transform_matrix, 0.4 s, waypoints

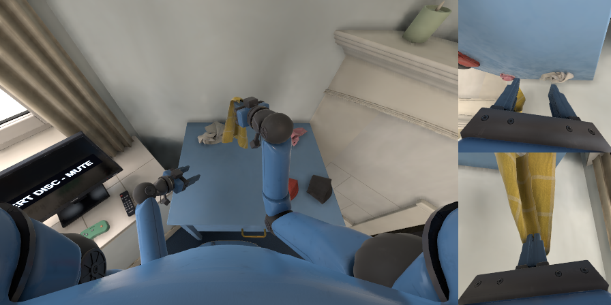R 563 -33 580, 83 37 -41, -40 91 0, 2. L 445 168 297, 63 -53 -57, 64 77 0, 60. Base. Head 0 56. Camera 101 0 979, 56 0 -83, 0 -100 0
right matrix: -0.374 -0.404 0.835 0.563 -0.166 0.915 0.368 -0.033 -0.912 -0.001 -0.409 0.580; gripper: 0.002
left matrix: -0.437 0.643 0.630 0.445 0.367 0.766 -0.528 0.168 -0.821 0.000 -0.570 0.297; gripper: 0.060
base: 0.000 0.000 0.000
head: 0.000 0.981

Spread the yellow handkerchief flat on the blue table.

right matrix: -0.363 -0.494 0.790 0.562 -0.212 0.869 0.446 -0.034 -0.907 -0.005 -0.420 0.572; gripper: 0.000
left matrix: -0.424 0.667 0.613 0.447 0.381 0.745 -0.548 0.169 -0.822 0.001 -0.570 0.296; gripper: 0.064
